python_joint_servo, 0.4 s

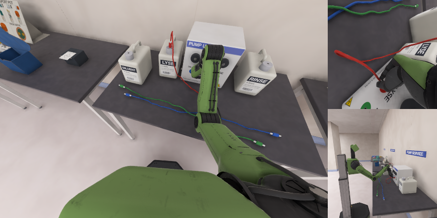R joints 44 -1 88 -103 -95, 650 -193 93, 43 -58 -69, 22 81 -55, 0, tips 18 36 125, 17 53 125, 7 45 63, -10 42 56. Torso joints 608. Base. Head 4 58. Camera 117 5 549, 53 4 -85, 7 -100 0
arm.servo_j([0.764, -0.019, 1.528, -1.802, -1.651])
arm.gripper.move(0.000)
arm.move_thumb(0.018, 0.036, 0.125)
arm.move_index(0.017, 0.053, 0.125)
arm.move_middle(0.007, 0.045, 0.063)
arm.move_ring(-0.010, 0.042, 0.056)
torso.move(0.608)
base.move(0.000, 0.000, 0.000)
head.move(0.071, 1.010)

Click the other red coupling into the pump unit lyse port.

arm.servo_j([0.737, -0.025, 1.579, -1.812, -1.650])
arm.move_thumb(0.016, 0.045, 0.121)
arm.move_index(0.018, 0.047, 0.123)
arm.move_ring(-0.010, 0.043, 0.056)
